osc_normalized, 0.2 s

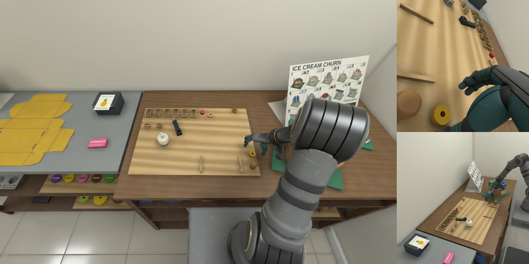R 421 -82 903, 0 0 -100, 64 77 0, 65, tips 13 1 105, 20 78 106, 6 78 106. Base. Head 0 52. Camera 15 158 1543, 61 0 -79, 0 -100 0

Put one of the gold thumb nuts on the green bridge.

[0.000, 0.000, 0.000, 0.000, 0.000, 0.000, -0.34, 0.000, 0.048, 0.000, 0.000, -0.041, 0.000, 0.000, -0.048, 0.000, 0.000, 0.000, 0.000, 0.000, 0.000]
